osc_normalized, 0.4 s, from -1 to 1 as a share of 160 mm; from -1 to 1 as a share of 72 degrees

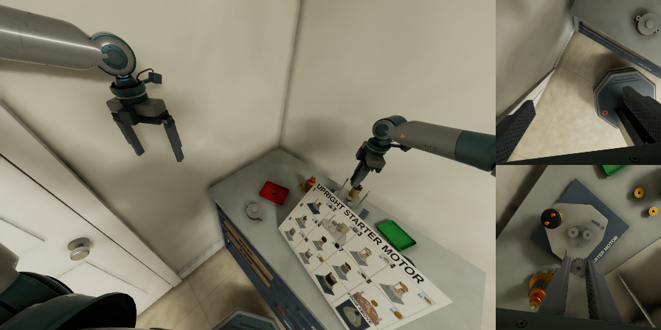R 698 -328 1077, -1 0 -100, -99 10 1, 21. L 469 371 1290, 0 0 -100, 0 -100 0, 128. Base. Camera 137 19 1611, 72 16 -68, 21 -98 0

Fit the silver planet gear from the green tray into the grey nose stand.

[0.002, -0.002, -0.421, 0.001, -0.004, 0.000, 1.00, 0.000, 0.000, 0.000, 0.000, 0.000, 0.000, -1.00, 0.000, 0.000, 0.000]
